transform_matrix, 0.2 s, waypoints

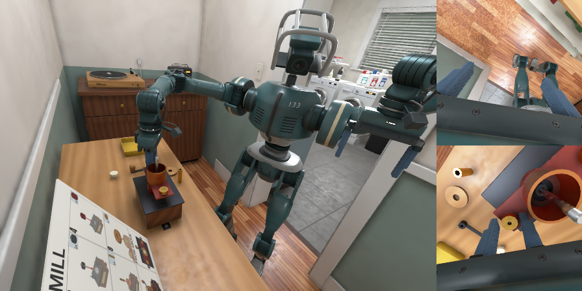R 555 -238 138, 0 -1 -100, 81 58 -1, 34. L 357 312 316, 0 0 -100, 0 -100 0, 110. Base. Camera 912 221 529, -76 -45 -47, -56 82 13
right matrix: -0.580 0.815 -0.005 0.555 0.815 0.580 -0.008 -0.238 -0.004 -0.009 -1.000 0.138; gripper: 0.034
left matrix: 1.000 0.001 0.000 0.357 0.001 -1.000 0.000 0.312 0.000 0.000 -1.000 0.316; gripper: 0.110
base: 0.000 0.000 0.000

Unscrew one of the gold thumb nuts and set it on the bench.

right matrix: -0.086 0.996 -0.001 0.555 0.996 0.086 -0.010 -0.238 -0.010 -0.002 -1.000 0.138
